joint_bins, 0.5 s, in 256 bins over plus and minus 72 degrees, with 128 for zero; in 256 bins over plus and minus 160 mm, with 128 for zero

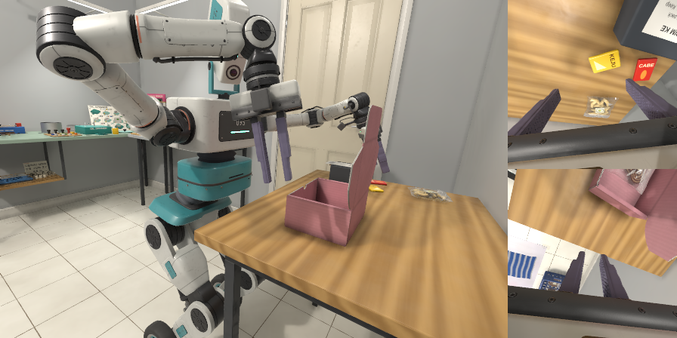R joints 138 54 -113 111 -71 87 -56, 446 -254 971, 26 0 -97, 91 33 24, 29. L joints 102 62 -85 101 -103 91 -117, 545 372 908, 39 15 -91, -42 91 -3, 128. Torso joints 211. Base. Camera 663 -648 1090, -55 80 -24, 81 58 5

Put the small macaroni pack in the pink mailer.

128 128 128 128 128 128 128 59 120 117 129 91 122 103 91 255 128 128 128 128
